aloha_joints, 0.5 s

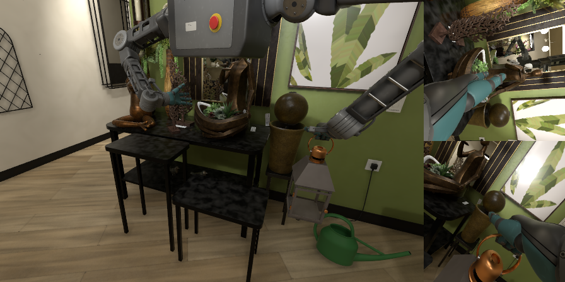R joints 32 92 -110 125 92 40 -40, 250 -316 870, 34 17 -92, 82 42 38, 0, tips 62 97 80, 22 50 75, 5 52 71, -12 49 75. L joints -51 69 -62 125 -118 -94 -114, 94 244 1033, 76 -58 29, -65 -65 39, 48, tips 69 -88 87, 34 -145 95, 6 -157 97, -23 -147 94. Torso joints 461. Base. Camera -571 -497 1168, 69 63 -37, 68 -73 2
[-0.898, 1.211, -1.088, 2.181, -2.061, -1.644, -1.994, 0.50, 0.069, -0.088, 0.087, 0.034, -0.145, 0.095, 0.006, -0.157, 0.097, -0.023, -0.147, 0.094, 0.555, 1.609, -1.922, 2.186, 1.608, 0.699, -0.691, 0.00, 0.062, 0.097, 0.080, 0.022, 0.050, 0.075, 0.005, 0.052, 0.071, -0.012, 0.049, 0.075, 0.461, 0.000, 0.000, 0.000]

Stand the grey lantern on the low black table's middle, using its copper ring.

[-0.898, 1.212, -1.088, 2.184, -2.062, -1.644, -1.995, 0.50, 0.069, -0.088, 0.087, 0.034, -0.146, 0.093, 0.006, -0.157, 0.098, -0.023, -0.148, 0.094, 0.553, 1.608, -1.921, 2.210, 1.627, 0.698, -0.727, 0.00, 0.062, 0.097, 0.080, 0.022, 0.051, 0.074, 0.005, 0.052, 0.072, -0.012, 0.050, 0.074, 0.461, 0.000, 0.000, 0.000]
